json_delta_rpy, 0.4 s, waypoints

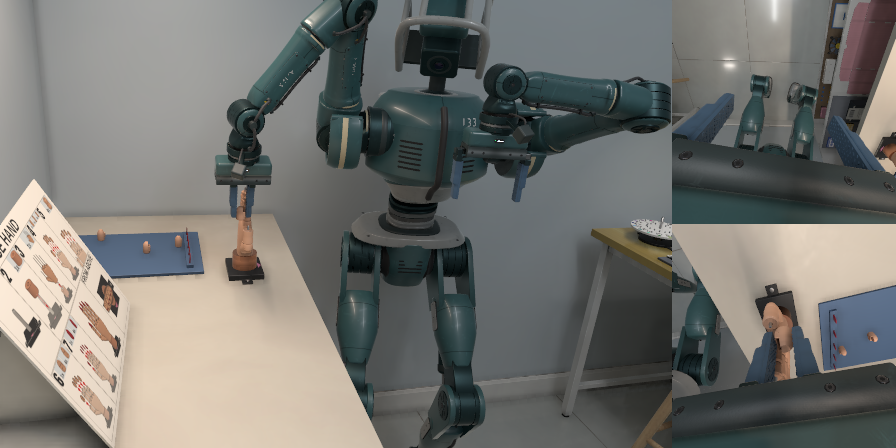R 212 -430 172, -17 -4 -98, 21 -98 1, 20. L 350 45 280, 0 0 -100, 0 -100 0, 110. Base. Camera 1390 -327 586, -94 8 -34, 6 100 7

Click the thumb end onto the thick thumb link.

{"right": {"position": {"x": -3.3, "y": 15.9, "z": -1.6}, "rotation": {"roll": 0.4, "pitch": -0.1, "yaw": -0.3}, "grip": 0.00}, "left": {"position": {"x": 0.1, "y": -0.3, "z": 0.2}}, "base": {"forward": 0.0, "left": -0.1, "turn_left": 0.0}}
